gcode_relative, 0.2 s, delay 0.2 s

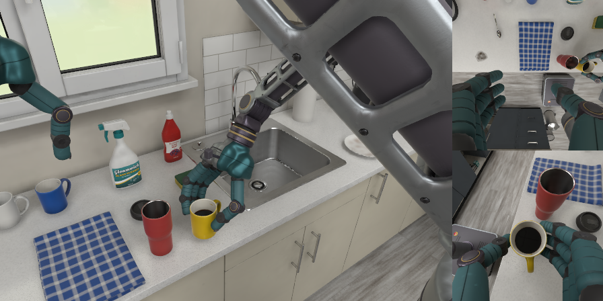R 698 193 1002, -14 59 -79, 97 23 0, 70, tips 0 -49 231, 37 41 234, 0 50 235, -37 42 234. L 714 583 1331, 0 0 -100, 0 -100 0, 122, tips 0 76 232, 37 -74 235, 0 -74 235, -37 -74 235. Camera 82 536 1672, 70 -47 -54, -56 -83 1

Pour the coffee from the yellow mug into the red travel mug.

T1 G91 G1 X16.6 Y1.6 Z39.7 A-5.5 B-3.0 C0.1 S55.4
T2 G91 G1 X-0.4 Y-0.1 Z0.2 A0.0 B0.0 C0.0 S122.1
